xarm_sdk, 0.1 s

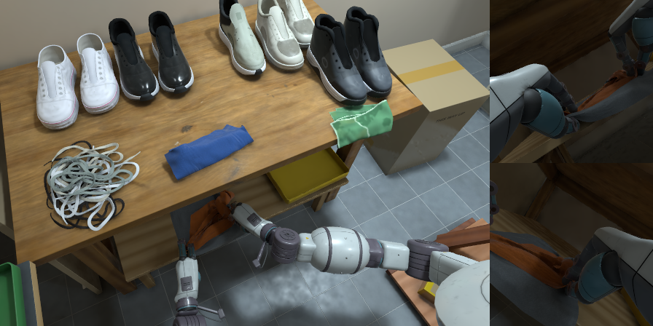R 812 145 386, 54 16 -83, 80 23 56, 0, tips 18 47 153, 31 60 154, 5 63 154. L 757 338 372, 74 -18 -64, -62 16 -77, 19, tips 22 -49 154, 30 -80 154, 6 -97 155. Base. Camera 342 345 1495, 50 -25 -83, -43 -90 1
right.set_servo_cartesian([812.3, 145.4, 386.3, 146.0, -0.1, 106.1])
right.set_gripper_position(0)
right.move_thumb(17.7, 47.2, 153.3)
right.move_index(30.7, 59.8, 154.0)
right.move_middle(5.4, 62.8, 154.4)
left.set_servo_cartesian([757.0, 337.5, 372.3, -130.1, 0.0, -104.0])
left.set_gripper_position(135)
left.move_thumb(21.5, -49.3, 153.7)
left.move_index(30.2, -80.0, 154.3)
left.move_middle(5.7, -97.1, 154.6)
base.move(0.0, 0.0, 0.0)

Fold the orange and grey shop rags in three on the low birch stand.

right.set_servo_cartesian([812.6, 144.8, 383.3, 146.0, 0.0, 106.1])
right.set_gripper_position(3)
right.move_thumb(22.7, 65.3, 146.9)
right.move_index(29.2, 49.3, 149.4)
right.move_middle(6.0, 57.9, 152.1)
left.set_servo_cartesian([757.4, 337.6, 372.1, -130.1, 0.0, -104.0])
left.set_gripper_position(78)
left.move_thumb(21.5, -54.2, 151.6)
left.move_index(29.7, -75.4, 153.8)
left.move_middle(5.7, -93.6, 154.1)
base.move(0.1, 0.0, 0.0)
